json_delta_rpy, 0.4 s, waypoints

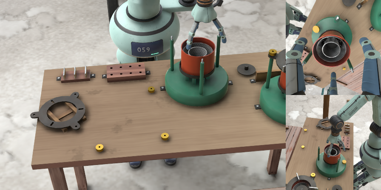R 327 203 242, 0 -1 -100, 99 16 0, 142, tips 0 -81 147, 71 40 147, -70 41 147. Base. Camera 1838 -93 1289, -75 2 -66, 8 100 -5

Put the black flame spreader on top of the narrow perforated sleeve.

{"arm": {"position": {"x": -18.6, "y": 59.0, "z": 26.5}, "rotation": {"roll": 0.1, "pitch": -0.1, "yaw": 0.0}, "grip": 0.80, "thumb": {"thumb_x": 0.0, "thumb_y": 15.8, "thumb_z": -0.7}, "index": {"index_x": -16.6, "index_y": -8.8, "index_z": -0.6}, "middle": {"middle_x": 16.2, "middle_y": -10.2, "middle_z": -0.6}}}
